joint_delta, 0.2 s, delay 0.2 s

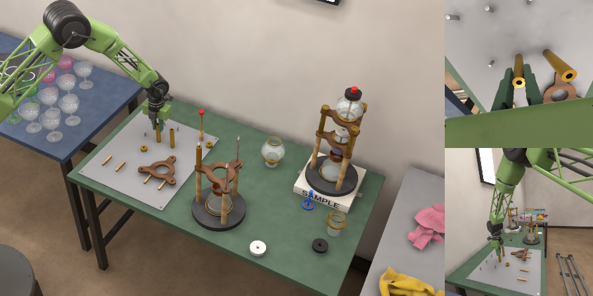R joints -14 49 97 0 34 -34, 882 204 66, 0 0 -100, 75 -66 0, 19. Torso joints 571. Base. Camera 559 -1426 1556, 26 67 -69, 95 -32 4

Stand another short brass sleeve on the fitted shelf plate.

R500480495500525500492 B500500500
